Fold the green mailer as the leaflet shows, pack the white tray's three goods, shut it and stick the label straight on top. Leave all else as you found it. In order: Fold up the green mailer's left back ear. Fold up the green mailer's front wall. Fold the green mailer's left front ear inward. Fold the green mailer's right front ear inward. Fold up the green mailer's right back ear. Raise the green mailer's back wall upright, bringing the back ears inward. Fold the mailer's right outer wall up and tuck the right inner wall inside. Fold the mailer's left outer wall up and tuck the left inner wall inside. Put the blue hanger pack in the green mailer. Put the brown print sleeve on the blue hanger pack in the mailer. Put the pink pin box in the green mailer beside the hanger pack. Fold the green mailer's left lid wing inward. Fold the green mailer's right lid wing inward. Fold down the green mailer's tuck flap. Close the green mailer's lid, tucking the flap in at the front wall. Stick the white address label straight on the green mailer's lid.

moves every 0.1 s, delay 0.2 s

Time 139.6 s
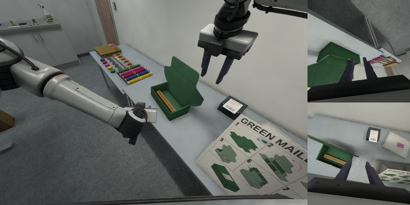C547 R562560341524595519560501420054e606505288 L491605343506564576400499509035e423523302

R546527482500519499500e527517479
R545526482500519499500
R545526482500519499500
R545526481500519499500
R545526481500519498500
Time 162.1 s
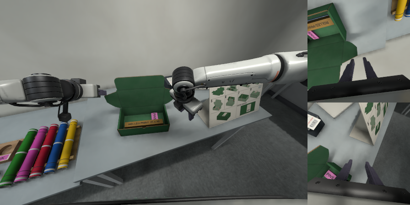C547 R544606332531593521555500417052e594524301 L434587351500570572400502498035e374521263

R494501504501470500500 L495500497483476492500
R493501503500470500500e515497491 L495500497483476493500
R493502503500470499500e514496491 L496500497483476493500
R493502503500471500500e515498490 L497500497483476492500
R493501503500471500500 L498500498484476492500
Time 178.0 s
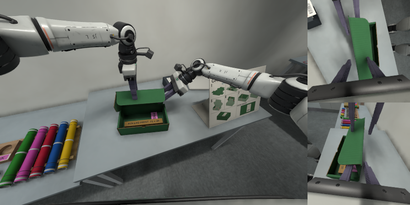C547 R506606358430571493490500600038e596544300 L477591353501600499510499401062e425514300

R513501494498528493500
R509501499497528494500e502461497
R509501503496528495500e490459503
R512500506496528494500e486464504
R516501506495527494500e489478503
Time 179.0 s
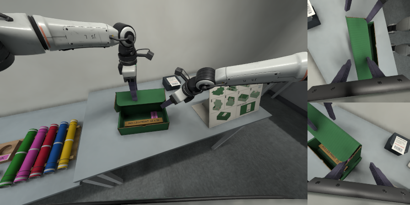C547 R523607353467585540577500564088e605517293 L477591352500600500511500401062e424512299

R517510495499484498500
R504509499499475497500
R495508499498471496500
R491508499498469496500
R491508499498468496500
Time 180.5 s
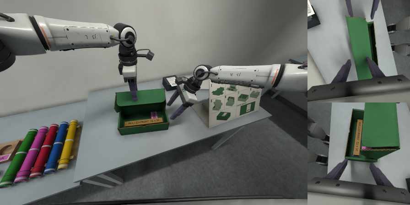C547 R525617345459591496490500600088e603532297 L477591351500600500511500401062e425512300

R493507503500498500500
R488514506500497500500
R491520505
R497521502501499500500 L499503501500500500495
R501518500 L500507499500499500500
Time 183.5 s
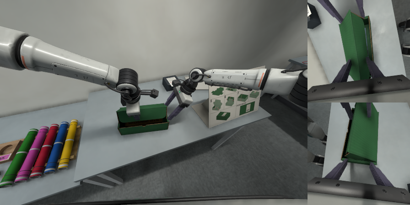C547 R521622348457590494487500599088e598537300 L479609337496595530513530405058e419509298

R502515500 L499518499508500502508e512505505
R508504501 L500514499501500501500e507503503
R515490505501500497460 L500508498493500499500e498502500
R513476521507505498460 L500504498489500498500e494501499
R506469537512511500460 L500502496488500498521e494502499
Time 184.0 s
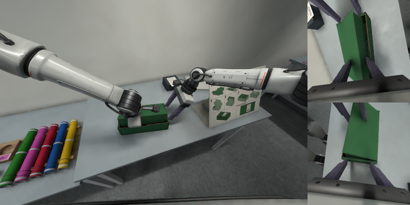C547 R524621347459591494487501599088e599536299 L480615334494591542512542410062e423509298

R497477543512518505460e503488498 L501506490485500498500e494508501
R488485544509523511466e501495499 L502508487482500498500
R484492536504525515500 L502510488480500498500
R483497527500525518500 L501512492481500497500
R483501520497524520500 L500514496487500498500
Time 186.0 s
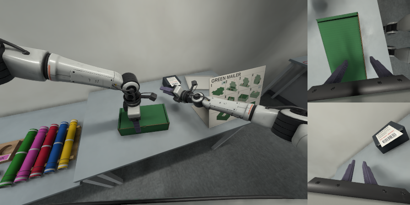C547 R518615393440533573556582510030e603564290 L480622328500600502514502401088e420519300

R531510519496524520500
R535509520497525518500
R539509519499526516500
R540507518500526514500e482518495
R536505514501523510500e484511499
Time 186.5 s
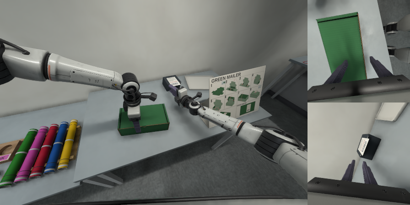C547 R534620403468521592520597485030e597581283 L480622328500600502514502401088e420519300

R527502511501517506500
R516502506500510503500
R507501503500505502500
hold
hold
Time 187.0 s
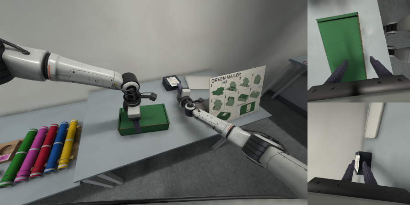C547 R549622409495518598501598482030e590587282 L480622328500600502514502401088e420519300

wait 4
R499501501
hold
hold
hold
R500502507
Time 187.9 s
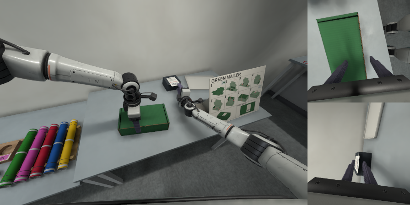C547 R549622409496517598500598483030e589587282 L480622328500600502514502401088e420519300

R500503514
R499504516
R499504515
R500504513
R500502510500501500470
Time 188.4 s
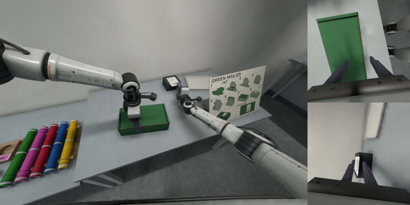C547 R549623414496517598500598483030e585586285 L480622328500600502514502401088e420519300

R500502505
R500501502
hold
hold
hold
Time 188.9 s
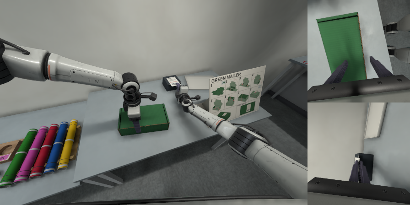C547 R549623418497517599500599483002e580585288 L480622328500600502514502401089e420519300

R500504500 L500503499498500500460
R500491501498500501500 L500491499498500500460
R499475500 L500478500498499500460
R494459497501502500500 L501472505499492500500
R486456491502504498500 L501476509500484500460
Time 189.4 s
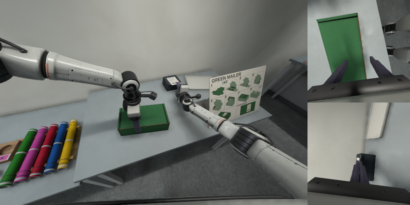C547 R549621417497517599501599483000e581585287 L480620327500600501514501401088e419518300

R476464483502506497500e502496503 L502484513500478500475
R470472475503507497500e494502501 L502490514500473500500
R467479467503506497500 L503493514500472501500
R468485461503505498500 L503493515500472501500
R470490458503503499500 L503494515500472500500e511494501
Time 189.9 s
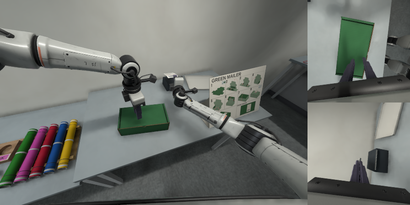C547 R537600409507513599504599487000e585582288 L481608333500600500549500413032e420513299

R472493457503502500500 L502494515500471500500e510495501
R473495455503501501500 L503493515501471500500e511497502
R474497453503501502500 L503493515501472500500e510497501
R477499453503501503500 L503493515500472500500
R477501452502501504500 L503493515500472500500
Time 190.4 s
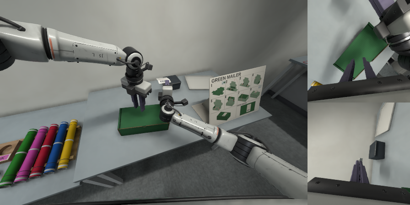C547 R522595385511509599504599491000e580590283 L483605342500600500587500451032e426512300

R478503452501501504500 L503494515500472500500
R479504451501500504500e489514484 L502494515501473500500
R480507452500500503500e488513484 L502495512500477500500
R479509452498501502500e483513482 L502496509500483500500
R478512453496501501500e479513481 L501498505500491500500
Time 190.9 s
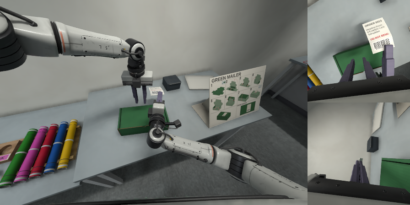C547 R510596358511508599497600493000e575598274 L484601350500600500600500501032e432511300

R477513455495501500500e478512482 L500499502501497500500
R477512462495499499500
R484509474496500498500
R491506486497500499500
R496504494
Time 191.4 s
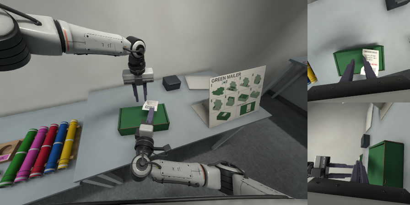C547 R499602335512516598497599485000e565605264 L485600352500600500599500514032e434511301

hold
hold
hold
hold
hold
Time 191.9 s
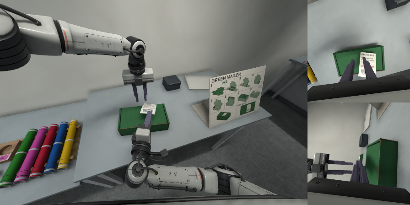C547 R497604333513517598497598483000e562606262 L485600352500600500599500514032e434511301

R501499500 L500500499
L500500498
hold
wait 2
R500502500500496500500 L506507501
R499504499500493500500 L511513502
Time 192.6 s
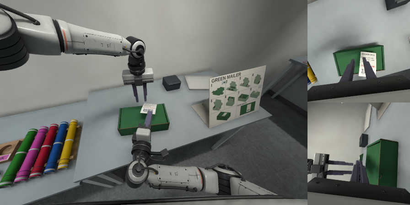C547 R497604333513517598497598483000e562606262 L485600351500600500599500514032e434511300

R500506498500492500500 L512515502
R499506497500491500500 L510512501500499500500
R498505497500491500500 L506508500
R499504498500491500500
R499505498500492500500
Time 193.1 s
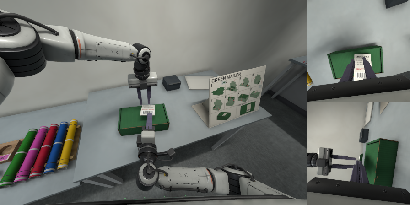C547 R497606332499517598500598483000e570605262 L490606352500600500599500514032e438515302

R499505498500493500500
R499503499500495500500
hold
hold
hold
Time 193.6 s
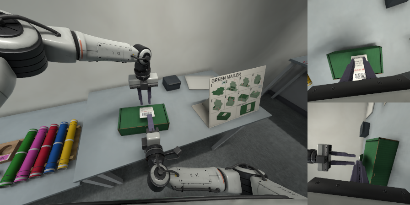C547 R496608331487517598502598483000e579604262 L490607352500600500599500514032e439515302

R500507499 L500513501
R500514498 L499526501
R500517498500499500500 L499529500
R500515499500499500513e503499500 L500524500
R500510499 L500520500
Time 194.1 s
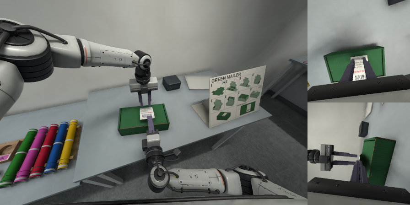C547 R496612330487517598502598483000e580604261 L490614352500600500599500514032e439518303

R500503500 L500516500
L500510500
L500507500
hold
hold
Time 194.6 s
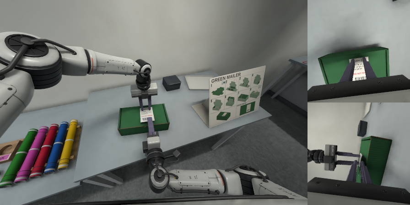C547 R496615330486517598502599483013e580604262 L490621353500600500599500514032e440524304

hold
R513500500
R527499499500500500517
R538497499
R544495501
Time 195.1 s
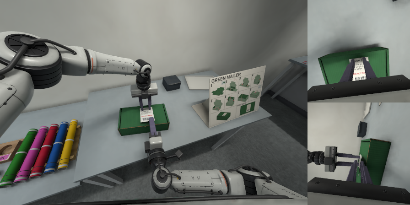C547 R500615330486517598502598483013e583604261 L490621353500600501599500515032e441523304

R546494506e545477497
R545492510 L500506499
R544490513 L501498496
R543490513 L501490490
R536491510 L503490479
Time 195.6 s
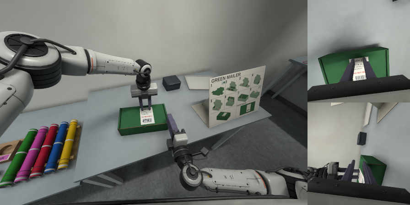C547 R524611332486517597502598483030e605593258 L490621352500600501599500515032e440523304

R527492507 L504497471
R514496504 L503509479
R505499502 L501516493
L500513499
L500505499
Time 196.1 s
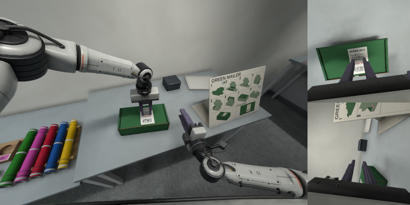C547 R538608336486517598502598483030e619581255 L491621342500600500599500514032e437518303

L500497496
L501489490e498487497
L503489480
R500500499 L504497472
L503510480
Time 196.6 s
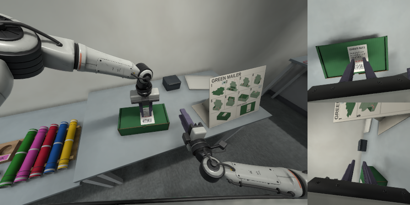C547 R538608336486517598502599483030e619581254 L492618339500600500599500514032e437516302

L501517493
L500513499
L499503500
L497488500
L491470499499501500540
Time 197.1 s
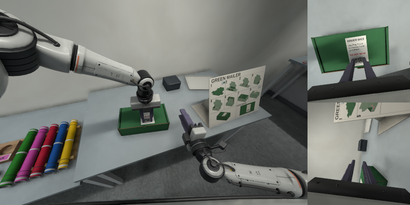C547 R538608336486517598502599483030e619581255 L492622333500600501599500514032e437514302

L477465497500500500540
L463472494500500500540
L454480494499500500536
L451484493499500500500e453495483
L451486493e452501481
